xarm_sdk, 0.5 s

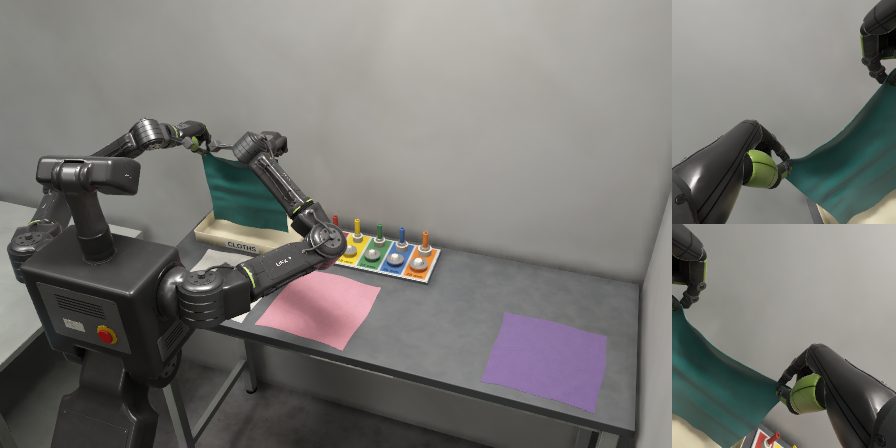R 590 -104 301, 41 7 -91, 90 13 41, 0, tips 15 44 123, 16 58 124, 7 44 66, -10 42 58, -22 41 52. L 589 99 300, 42 -6 -91, -90 12 -42, 0, tips 15 -45 123, 16 -58 124, 7 -45 65, -10 -42 58, -22 -41 53. Base. Camera -782 -875 1172, 75 32 -57, 37 -93 -5
right.set_servo_cartesian([590.4, -104.3, 300.6, 155.6, -0.3, 98.5])
right.set_gripper_position(0)
right.move_thumb(14.9, 43.9, 122.5)
right.move_index(16.0, 57.7, 124.3)
right.move_middle(6.8, 44.1, 65.6)
right.move_ring(-9.7, 41.7, 57.8)
right.move_little(-21.7, 40.6, 52.3)
left.set_servo_cartesian([588.7, 99.5, 299.5, -155.2, -0.2, -97.5])
left.set_gripper_position(0)
left.move_thumb(15.1, -44.7, 122.9)
left.move_index(16.0, -58.2, 124.0)
left.move_middle(6.6, -44.5, 65.3)
left.move_ring(-9.8, -42.4, 57.8)
left.move_little(-21.7, -41.3, 52.7)
base.move(0.0, 0.0, 0.0)

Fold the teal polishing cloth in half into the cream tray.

right.set_servo_cartesian([592.0, -103.0, 299.9, 155.7, -0.3, 98.6])
right.move_thumb(15.2, 45.5, 122.0)
right.move_index(16.1, 56.2, 123.8)
right.move_middle(6.7, 44.1, 65.4)
right.move_ring(-9.8, 41.9, 58.1)
right.move_little(-21.4, 40.6, 52.2)
left.set_servo_cartesian([590.5, 100.8, 298.4, -155.3, -0.3, -97.4])
left.move_thumb(15.3, -47.2, 122.0)
left.move_index(16.0, -55.9, 123.2)
left.move_middle(6.5, -44.6, 65.7)
left.move_ring(-9.9, -42.4, 58.4)
left.move_little(-21.4, -41.3, 52.7)
base.move(-0.2, -0.2, 0.0)
